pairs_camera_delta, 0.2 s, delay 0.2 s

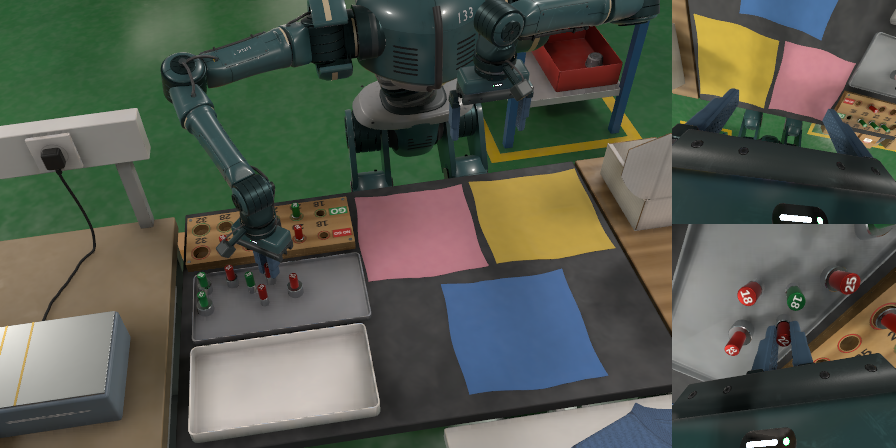R -136 91 1399, 7 69 72, -86 -33 40, 17. L 272 -173 1234, 7 69 72, -99 15 -5, 110. Base. Camera 1097, -7 -69 -72

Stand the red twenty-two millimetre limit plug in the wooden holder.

R: position x=-1 y=-5 z=-5 rotation rx=+0.0 ry=+0.1 rz=-0.1 grip=-6 | base forward=+0 left=+0 turn_left=+0.0
